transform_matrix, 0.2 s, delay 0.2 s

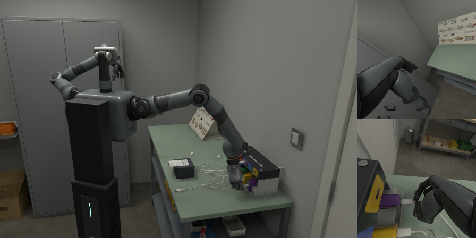R 144 -725 908, 32 -25 -91, -95 -9 -31, 0, tips 15 38 107, 24 51 109, 6 44 69, -13 41 61. L 520 209 1385, 0 0 -100, -100 0 0, 96, tips 17 13 122, 29 -106 123, 6 -107 125, -18 -107 121. Base. Camera -1116 -777 1668, 91 29 -30, 31 -95 1
right matrix: 0.009 -0.946 0.324 0.144 -0.964 -0.095 -0.250 -0.725 0.267 -0.310 -0.912 0.908; gripper: 0.000; thumb: 0.015 0.038 0.107; index: 0.024 0.051 0.109; middle: 0.006 0.044 0.069; ring: -0.013 0.041 0.061
left matrix: 0.000 -1.000 0.000 0.520 -1.000 0.000 -0.001 0.209 0.001 0.000 -1.000 1.385; gripper: 0.096; thumb: 0.017 0.013 0.122; index: 0.029 -0.106 0.123; middle: 0.006 -0.107 0.125; ring: -0.018 -0.107 0.121
base: 0.000 0.000 0.000

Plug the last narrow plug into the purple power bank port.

right matrix: 0.011 -0.945 0.326 0.148 -0.963 -0.097 -0.252 -0.730 0.270 -0.311 -0.911 0.909; thumb: 0.018 0.044 0.104; index: 0.023 0.045 0.105; middle: 0.006 0.044 0.068; ring: -0.013 0.041 0.060
left matrix: 0.000 -1.000 -0.001 0.521 -1.000 0.000 0.000 0.207 0.000 0.001 -1.000 1.385
